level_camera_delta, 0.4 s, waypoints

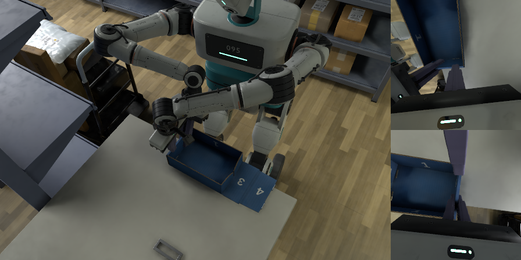R -119 1009 668, -23 91 -34, -83 0 55, 8. L -151 951 609, -6 98 19, -55 13 -83, 0. Base. Camera 1879, -6 81 58, 100 8 0

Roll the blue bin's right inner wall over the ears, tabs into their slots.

R500505500501499500496 L497501500500500503501 B499500500
